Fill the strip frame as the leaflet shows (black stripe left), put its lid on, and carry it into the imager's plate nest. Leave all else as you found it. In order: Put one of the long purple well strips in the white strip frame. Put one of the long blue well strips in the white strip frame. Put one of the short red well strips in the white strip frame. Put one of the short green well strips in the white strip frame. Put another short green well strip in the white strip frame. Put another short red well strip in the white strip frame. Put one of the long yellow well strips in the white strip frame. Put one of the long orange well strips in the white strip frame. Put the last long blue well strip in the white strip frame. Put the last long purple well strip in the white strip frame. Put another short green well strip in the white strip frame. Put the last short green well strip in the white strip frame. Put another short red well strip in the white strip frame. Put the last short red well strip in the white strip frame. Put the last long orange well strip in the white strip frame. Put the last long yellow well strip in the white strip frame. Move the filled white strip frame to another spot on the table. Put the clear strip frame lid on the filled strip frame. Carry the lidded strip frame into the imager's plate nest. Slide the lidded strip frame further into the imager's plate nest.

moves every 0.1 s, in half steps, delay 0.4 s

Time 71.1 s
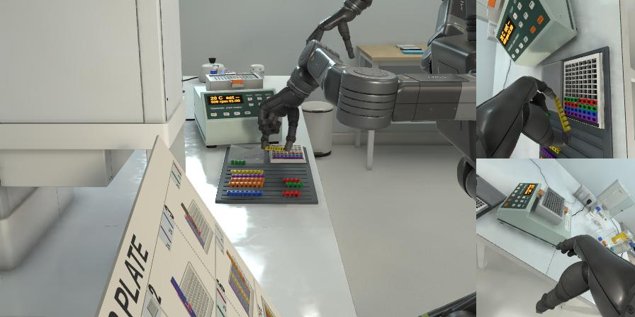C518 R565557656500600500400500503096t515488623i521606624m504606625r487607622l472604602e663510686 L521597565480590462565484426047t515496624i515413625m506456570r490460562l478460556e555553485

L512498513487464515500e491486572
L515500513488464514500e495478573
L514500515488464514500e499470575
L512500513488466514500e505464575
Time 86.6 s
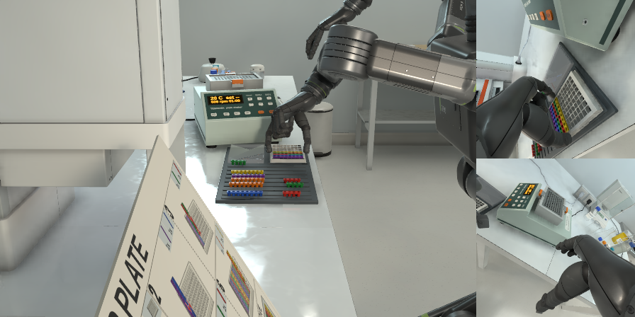C518 R565557656500600500400500503096t515488623i521606624m504606625r487607622l472604602e662510685 L528602573496586448600501495052t515499624i514409625m506456569r490459561l479460556e553538520

L501486501r500500502
L497480491504500502500r500501501
L489478474511500500500r500501501
L475482447521500499500
L460488422527500497500
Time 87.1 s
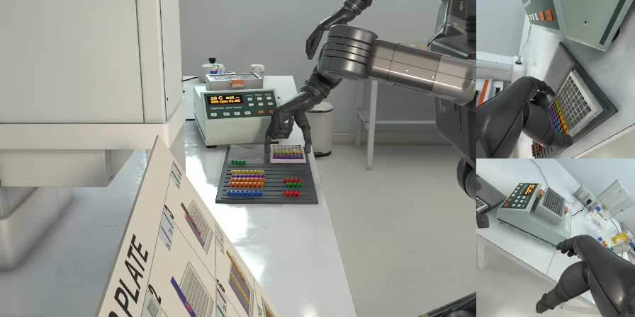C518 R565557656500600500400500503096t515488623i521606624m504606625r487607622l472604602e662510685 L528602573496586448600501495055t515501624i515406625m506456574r490459564l478460559e553538520

L451494404530500497500e513510362
L445498395531500498500e526510355
L444498391531500498500
L443498389531500498500
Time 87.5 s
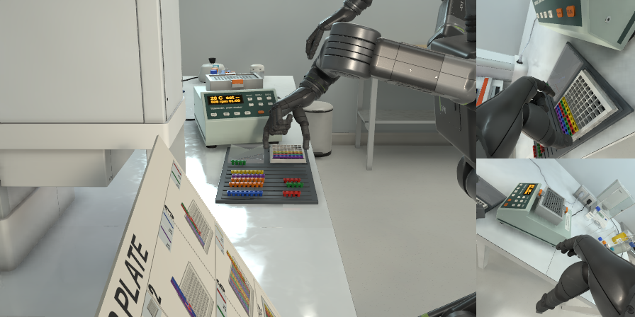C518 R565557657500600500400500503096t515488623i521606624m504606625r487607622l472604602e662510685 L526598569496589454600502495055t515501624i515406625m506456574r490460566l478460559e553537512

L444498394531500498500
L451498401531500498500
L459502415528498498500e551524417
L469506435524498499500
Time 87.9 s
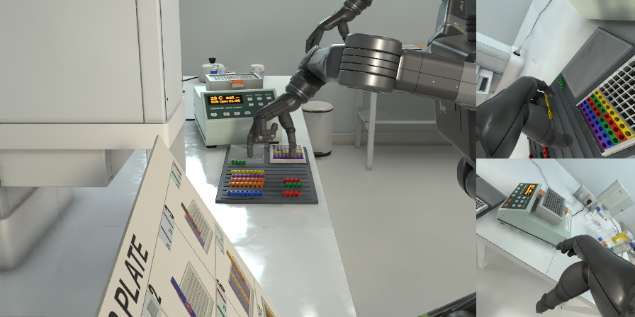C518 R565557656500600500400500503096t515488623i521606624m504606625r487607622l472604602e662510685 L516598551498596473600501495055t515501624i515406625m506456574r490460566l478460559e557539485

L481508463516500499500
L492506483508500500500
hold
hold
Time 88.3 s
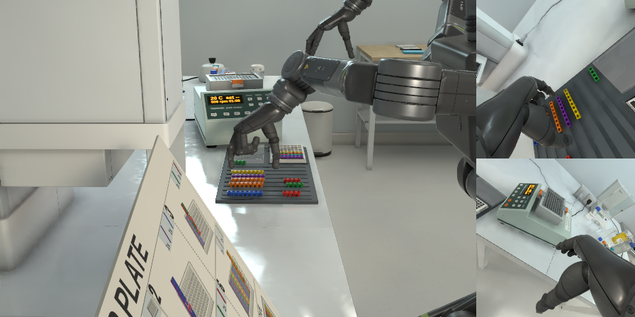C518 R565557656500600500400500503096t515488623i521606624m504606625r487607622l472604602e663511686 L506598533500600493600500495055t515501624i515406625m506456574r490460566l478460559e567545464

hold
hold
hold
hold
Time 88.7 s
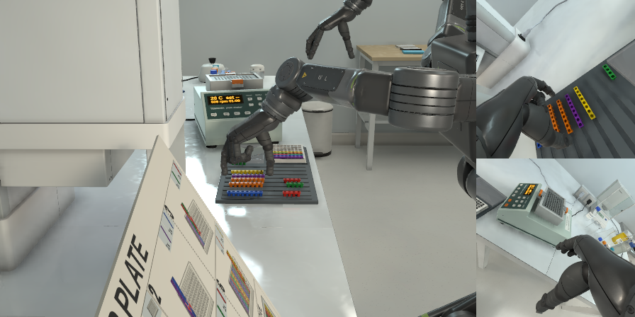C518 R565557656500600500400500503096t515488623i521606624m504606625r487607622l472604602e663510686 L503600528500600500600500495055t515501624i515406625m506456574r490460566l478460559e571547459

L501498501
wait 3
L504504499
L504510499
L503518497
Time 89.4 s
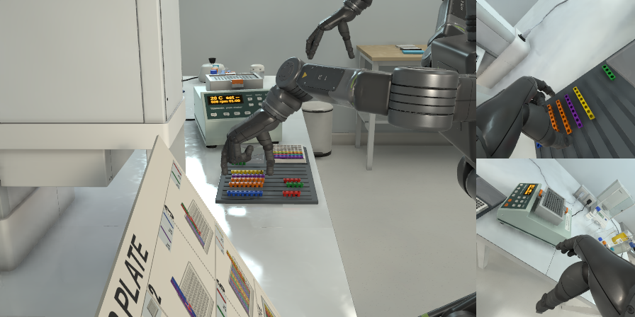C518 R565557656500600500400500503096t515488623i521606624m504606625r487607622l472604602e663510686 L503600528500600500600500496055t515501624i515406625m506456574r490460566l478460559e571547459

L501520499
L501514499
L501506499
hold
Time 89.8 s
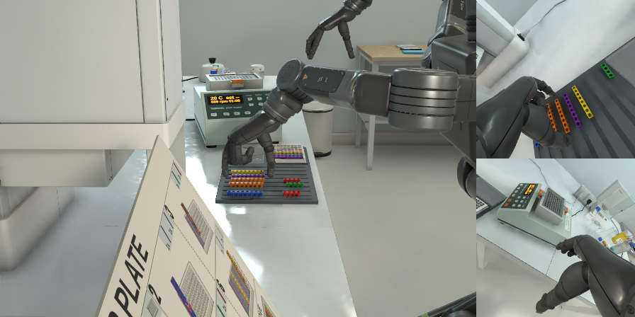C518 R565557656500600500400500503096t515488623i521606624m504606625r487607622l472604602e663510686 L504601528500600500600500495055t515501624i515406625m506456574r490460566l478460559e571548459

hold
Lt500494500i500506500
hold
Li500501500
Lt500494500
Lt500494500
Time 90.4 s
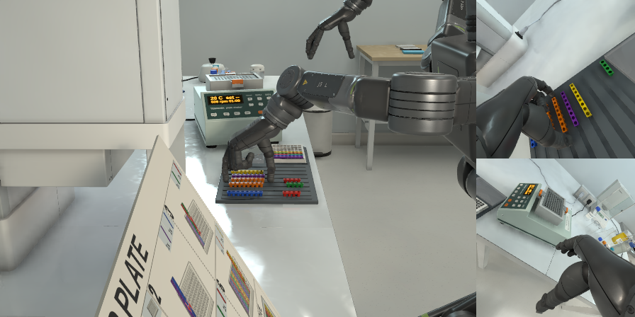C518 R565557656500600500400500503096t515488623i521606624m504606625r487607622l472604602e663510686 L504604528500600500600500496055t515501624i515406625m506456574r490460566l478460559e571549459

Lt500498500i500502500
Lt501495501i500507501m500500499r500500499l501500499
Lm500500497r500500497l501500498
L501492499t501495500
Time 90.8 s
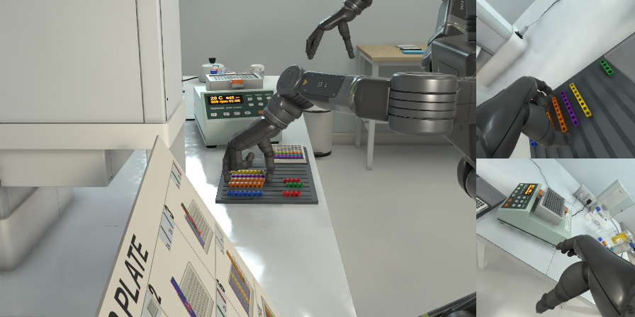C518 R565557656500600500400500503096t515488623i521606624m504606625r487607622l472604602e663510686 L504604528500600500600500496049t515496624i515408625m506456574r490460566l478460559e571549459

L501480499i500504500m500500497r500500497l500500498
L505468509t500495500m500500497l500500498
L513464526r499499498
L528470550
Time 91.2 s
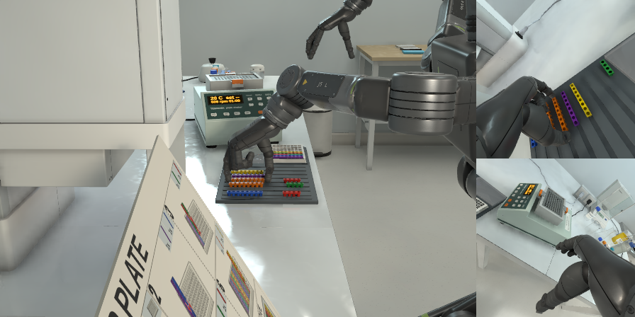C518 R565557656500600500400500503096t515488623i521606624m504606625r487607622l472604602e663510686 L504604528500600500600500496046t515495625i515411626m506456572r490460564l479460558e571549459

L540482572e473480539
L548494586e466482551
L551500592e463484560
L550498591
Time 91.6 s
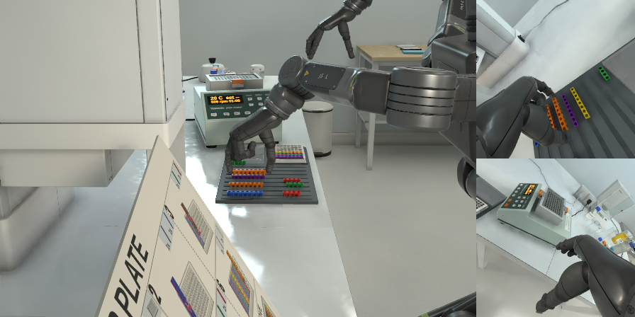C518 R565557656500600500400500503096t515488623i521606624m504606625r487607622l472604602e663510686 L505598531500600500600500496046t515494624i515411626m506456569r490460561l479460556e570547460

L548498589
L548500589
L550500591e468486580
L547500585
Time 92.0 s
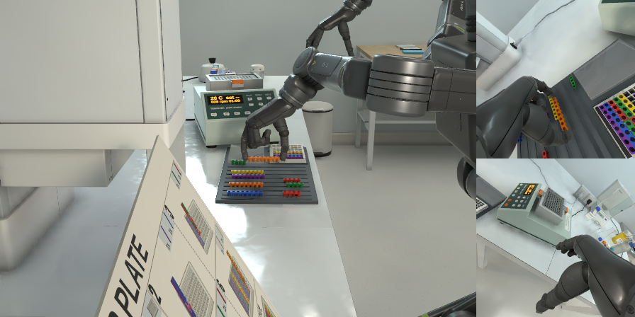C518 R565557656500600500400500503096t515488623i521606624m504606625r487607622l472604602e663510685 L514597548500600500600500496046t515494624i515411626m506456569r490459561l479460555e564544469

L539500571
L530504549
L518510527
L508512509
